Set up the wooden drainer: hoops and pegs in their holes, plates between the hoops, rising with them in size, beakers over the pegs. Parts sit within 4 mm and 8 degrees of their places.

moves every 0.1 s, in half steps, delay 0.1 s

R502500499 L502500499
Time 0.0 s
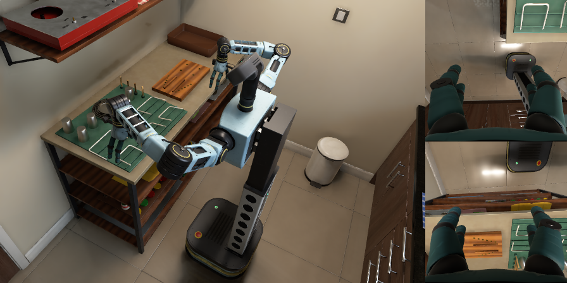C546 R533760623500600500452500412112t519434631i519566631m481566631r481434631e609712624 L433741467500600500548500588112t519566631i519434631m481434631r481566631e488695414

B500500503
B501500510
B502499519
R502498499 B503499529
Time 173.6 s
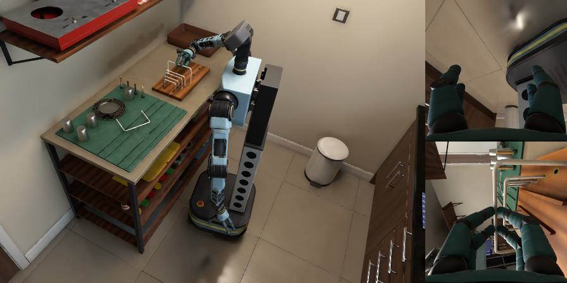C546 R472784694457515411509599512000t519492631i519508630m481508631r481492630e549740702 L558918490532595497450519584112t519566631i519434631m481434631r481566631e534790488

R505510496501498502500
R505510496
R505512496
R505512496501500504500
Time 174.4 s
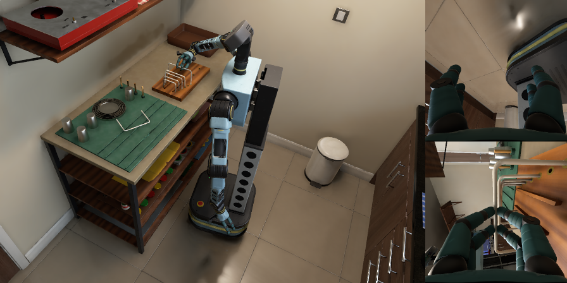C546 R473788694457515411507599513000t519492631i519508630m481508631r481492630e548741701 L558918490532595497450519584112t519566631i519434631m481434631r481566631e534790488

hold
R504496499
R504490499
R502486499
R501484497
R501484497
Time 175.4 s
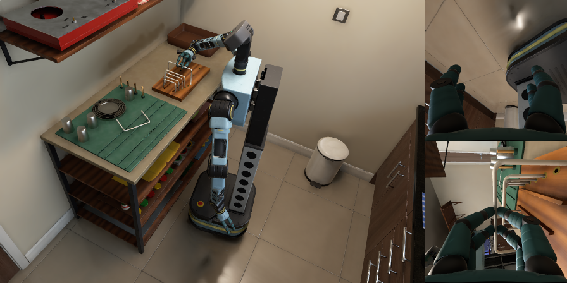C546 R473784694457515411507599513000t519492631i519508630m481508631r481492630e550739702 L558918490532595497450519584112t519566631i519434631m481434631r481566631e534790488

R502484499
R501484497
R501486497
hold
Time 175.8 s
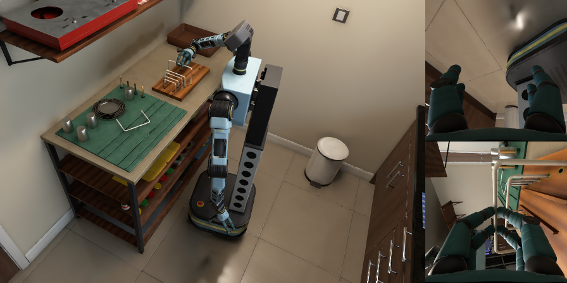C546 R473782694457515411507599513000t519492631i519508630m481508631r481492630e551738702 L558918490532595497450519584112t519566631i519434631m481434631r481566631e534790488

hold
hold
R503470495
R502438493501502497500
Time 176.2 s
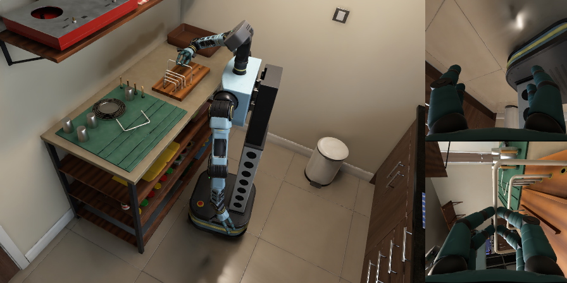C546 R473781694457515411507599513000t519492631i519508630m481508631r481492630e552738703 L558918490532595497450519584112t519566631i519434631m481434631r481566631e534790488

R501400485504506492500
R498376475506510487500
R497366465507514483500
R494368458508516479500
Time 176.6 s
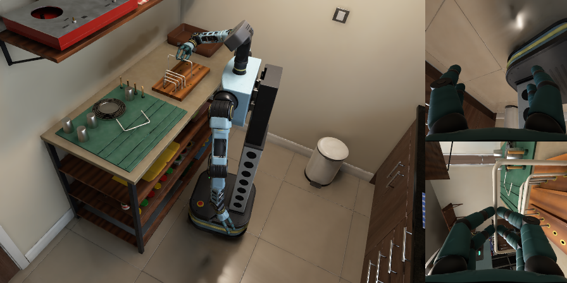C546 R472763690454520413514598515000t519492631i519508630m481508631r481492630e563732704 L558918490532595497450519584112t519566631i519434631m481434631r481566631e534790488

R494396449508520474500
R493430441509522470500
R491460435510526467500
R490480432511528465500
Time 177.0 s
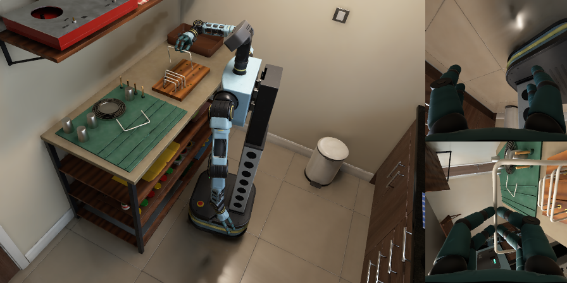C546 R471750683449531419529594517000t519492631i519508630m481508631r481492630e572730703 L558918490532595497450519584112t519566631i519434631m481434631r481566631e534790488

R489488428513530464500
R490494425513530462500
R488494426513530462500
R488496426513530462500
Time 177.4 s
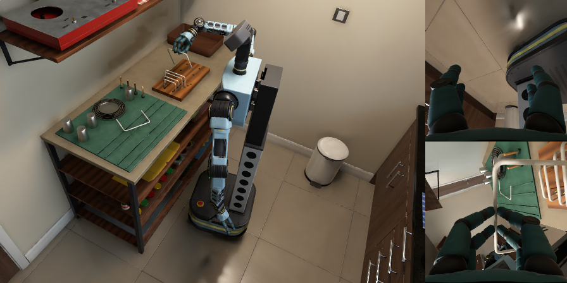C546 R468749672445548431552584517000t519492631i519508630m481508631r481492630e574729703 L558918490532595497450519584112t519566631i519434631m481434631r481566631e534790488

R488496426515530461500
R488494426515530461500
R487494429515530461500e443472500
R486496427513530462500
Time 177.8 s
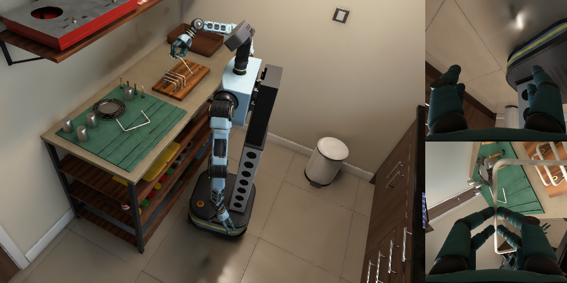C546 R466749660448565445571569513000t519492631i519508630m481508631r481492630e567727704 L558918490532595497450519584112t519566631i519434631m481434631r481566631e534790488

R486496427513532462500
R486496427515532461500
R486496427515530461500
R486496427515530461500
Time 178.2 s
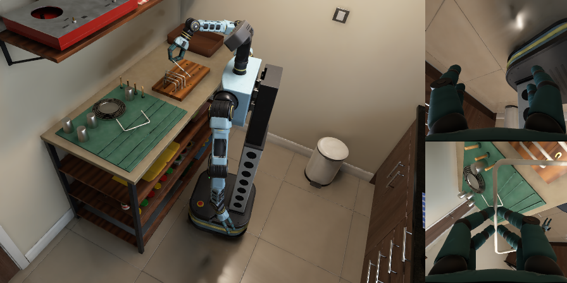C546 R463749648455579459586551504000t519492631i519508630m481508631r481492630e553719703 L558918490532595497450519584112t519566631i519434631m481434631r481566631e534790488

R487500429513530462500e401444463
R487504430513530464500e405444456
R490522438510526467500e418454456
R492540446510522472500
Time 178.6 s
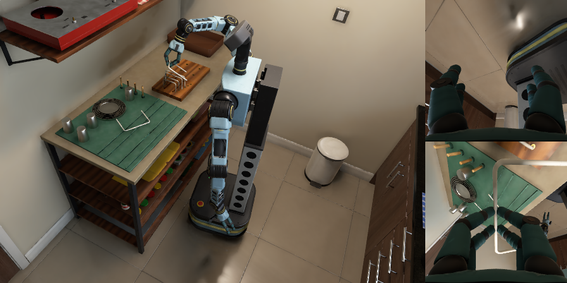C546 R461749637468590471595531491000t519492631i519508630m481508631r481492630e537711696 L558918490532595497450519584112t519566631i519434631m481434631r481566631e534790488

R493558454507518477500
R493570460508516479500
R494576462506516481500
R496578461506516481500
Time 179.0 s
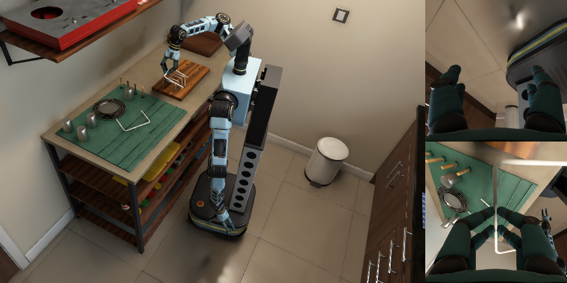C546 R459761629480596479597516481000t519492631i519508630m481508631r481492630e527709691 L558918490532595497450519584112t519566631i519434631m481434631r481566631e534790488

R496578461506514481500
R496578463506514481500
R494578464508514480500
R494578464508516480500
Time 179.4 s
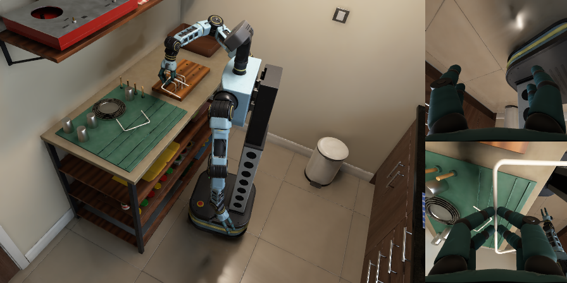C546 R458774622490598484596505473000t519492631i519508630m481508631r481492630e518712684 L558918490532595497450519584112t519566631i519434631m481434631r481566631e534790488

R494578464506516481500
R494578464506516481500
R494576464506514481500e449526443
R494576464506514481500
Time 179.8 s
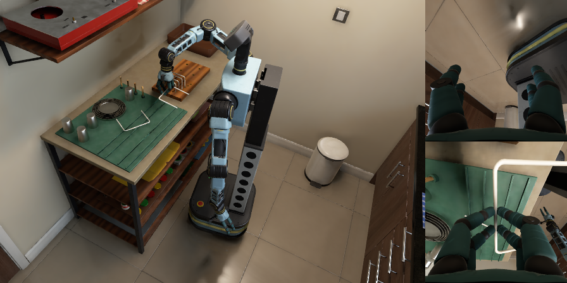C546 R457788616501599489593495465000t519492631i519508630m481508631r481492630e509716676 L558918490532595497450519584112t519566631i519434631m481434631r481566631e534790488

R494578464507514483500
R494578464507516483500
R494580470506514485500
R496578476504512488500
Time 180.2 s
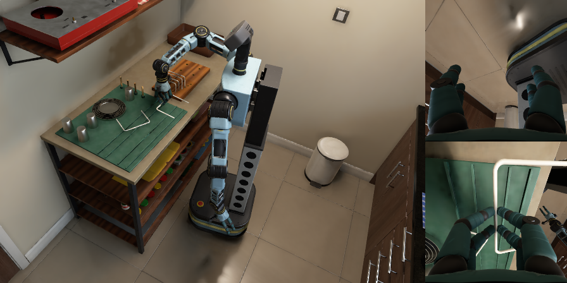C546 R455801611511599492589487457000t519492631i519508630m481508631r481492630e501723666 L558918490532595497450519584112t519566631i519434631m481434631r481566631e534790488

R499574484504506492500
R501564491
R503546497
R503526501500502500500
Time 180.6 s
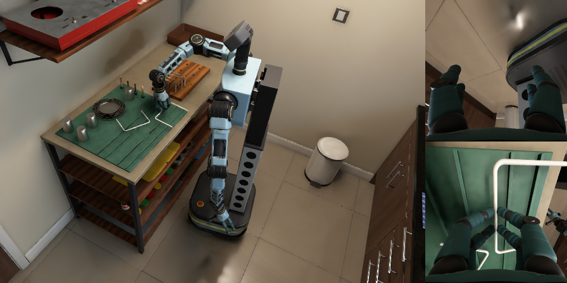C546 R455811608514599493587484454000t519492631i519508630m481508631r481492630e499729661 L558918490532595497450519584112t519566631i519434631m481434631r481566631e534790488

R503512501
hold
hold
hold
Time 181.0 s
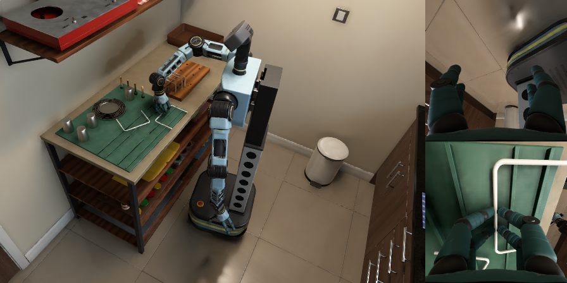C546 R455814608514599493587484453000t519492631i519508630m481508631r481492630e499730661 L558918490532595497450519584112t519566631i519434631m481434631r481566631e534790488

hold
hold
hold
R503498503
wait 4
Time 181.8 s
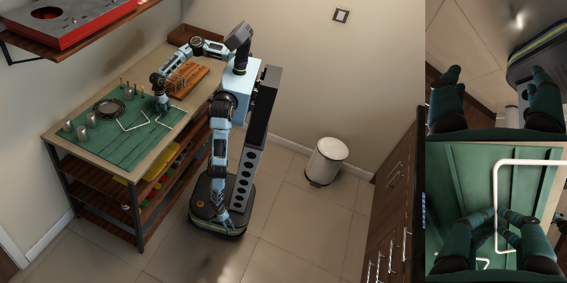C546 R455814609514599493587484453001t519491631i519509631m481509631r481491631e499730661 L558918490532595497450519584112t519566631i519434631m481434631r481566631e534790488

Rt500506498i500491496m500491496r500509496
Rt500501500i500501500m500499500r500499500
Rt500498500i500502500m500502500r500498500
Rt500496500i500504500m500504500r500496500
Rt500493500i500505500m500507500r500494500
Rt500494500i500505500m500506500
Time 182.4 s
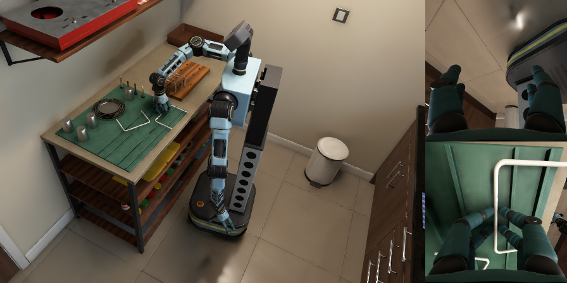C546 R455814609514599493587484453010t519487631i519513631m481512631r481487631e499730661 L558918490532595497450519584112t519566631i519434631m481434631r481566631e534790488

Rt500497500i500503500r500497500
R501500502t500498500
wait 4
R503484501
R501458502t500498500r500499501
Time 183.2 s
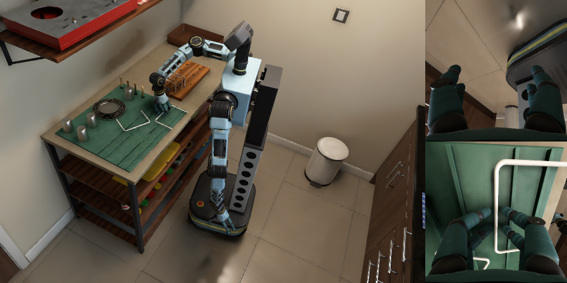C546 R455813609514599493587484453016t519484631i519516631m481516631r481485631e499730661 L558918490532595497450519584112t519566631i519434631m481434631r481566631e534790488

R501424504t500499500
R503396503t500501500
R503390503t500501500
R503402501
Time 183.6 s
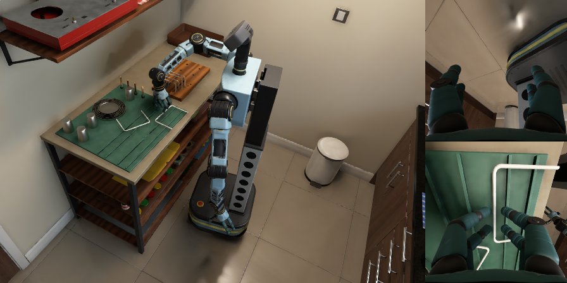C546 R455799609514599493587485453016t519484631i519516631m481516631r481484631e500723664 L558918490532595497450519584112t519566631i519434631m481434631r481566631e534790488

R503430501
R503462501
R502484499500498500500
hold
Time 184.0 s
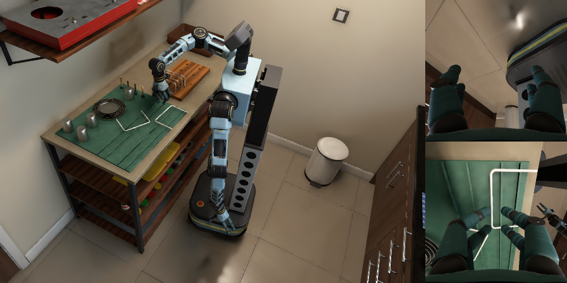C546 R455790609514599493587484453016t519484631i519516631m481516631r481484632e501719665 L558918490532595497450519584112t519566631i519434631m481434631r481566631e534790488

hold
R503498501
hold
B499499506
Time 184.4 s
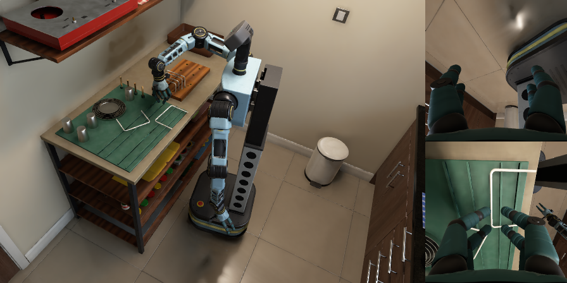C546 R455790609514599493588484454016t519484631i519516631m481516631r481484632e501719664 L558918490532595497450519584112t519566631i519434631m481434631r481566631e534790488

B498498518
B497497531
B496496542
B495495552
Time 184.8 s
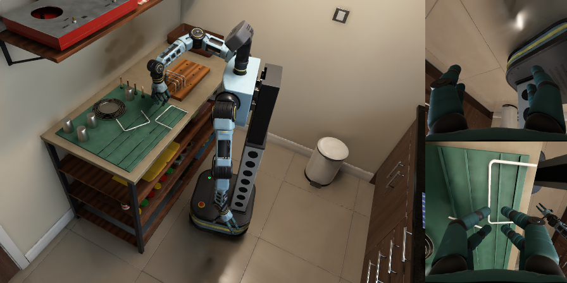C546 R454790601515599494591484462016t519484631i519516631m481516631r481484632e495719660 L566918491532595500443519580112t519566631i519434631m481434631r481566631e543790487

B494494561
B493493568
B492492572
B492492575
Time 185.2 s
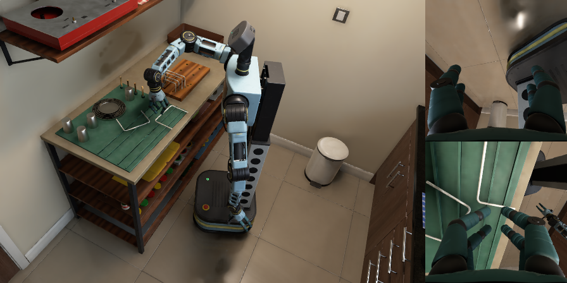C546 R455790577515599498597484484016t519484631i519516631m481516631r481484632e483719646 L589918496531595507426519564112t519566631i519434631m481434631r481566631e565790487

B492492575
B493492574
B493492570
B494493564
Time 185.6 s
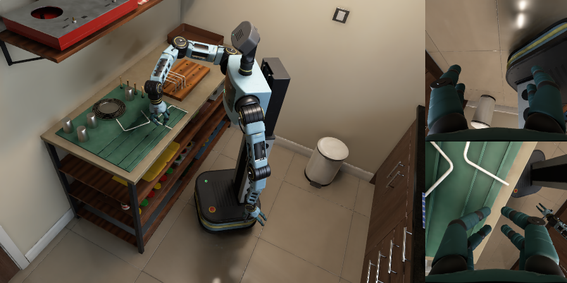C546 R460790556516599501599484505016t519484631i519516631m481516631r481484632e472719629 L609918507529595514414519547112t519566631i519434631m481434631r481566631e588790492

B494494555
B495496546
B496497535
B498498523
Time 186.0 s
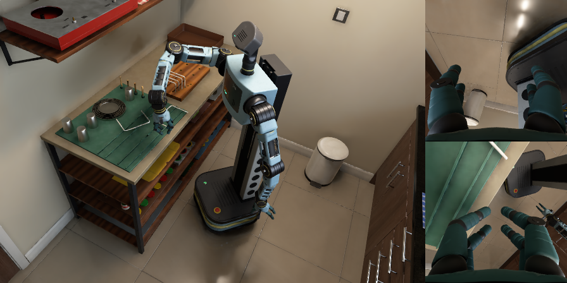C546 R466790545515599503597484517016t519484631i519516631m481516631r481484632e468719617 L619918514527595517409519536112t519566631i519434631m481434631r481566631e602790498

B499499510
hold
hold
hold
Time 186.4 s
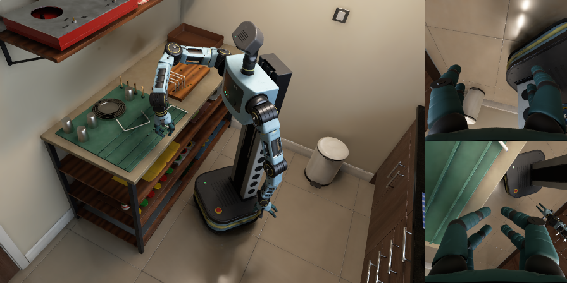C546 R466790543515599504597484519016t519484631i519516631m481516631r481484632e468719615 L621918515526595518408519534112t519566631i519434631m481434631r481566631e604790498

hold
R490498509497488501500t500501500i500498500m500497499r500504499
R479498516495476502500t500505498i500493497m500492497r500509496
R468498522492464504500t500502499i500497499m500496499r500504498
R464498527490456503500t500500501i500501501m500501501r500498501
